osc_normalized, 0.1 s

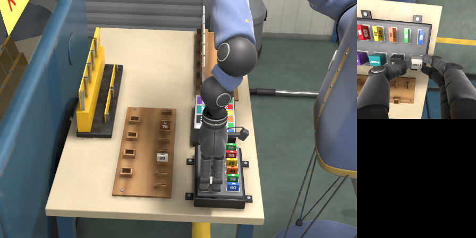R 460 379 73, 0 0 -100, -14 99 0, 21, tips 0 -22 175, 15 22 177, -15 22 177. Camera 387 1488 1067, 11 -80 -59, -99 -16 3

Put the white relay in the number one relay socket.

[0.000, 0.000, 0.000, 0.000, 0.000, 0.000, 0.89, 0.000, -0.057, 0.019, 0.000, 0.044, 0.013, 0.000, 0.047, 0.013]
